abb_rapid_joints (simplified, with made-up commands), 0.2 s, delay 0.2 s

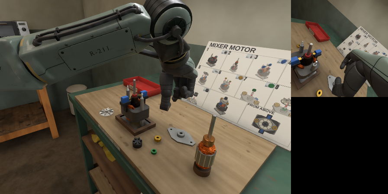R joints 6 30 78 26 -82 -45, 726 32 122, 0 -1 -100, 75 66 -1, 19, tips 22 30 129, 23 83 130, 8 53 89, -13 48 79. Torso joints 726. Camera 524 -346 350, 27 86 -43, 96 -29 2
MoveAbsJ [6.2,29.7,77.7,26.2,-81.7,-45.4], v10, fine, tool0;
g_MoveTo 19.1;
Set_thumb [22.3,29.7,128.7];
Set_index [22.6,83.2,130.4];
Set_middle [8.1,52.7,89.4];
Set_ring [-13.2,48.3,79.4];
Set_torso [725.6];

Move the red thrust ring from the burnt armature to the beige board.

MoveAbsJ [4.2,30.0,85.1,32.0,-95.3,-53.7], v200, fine, tool0;
Set_thumb [22.4,29.2,128.7];
Set_index [22.5,83.2,130.4];
Set_middle [8.1,52.8,89.0];
Set_ring [-13.3,48.3,79.5];
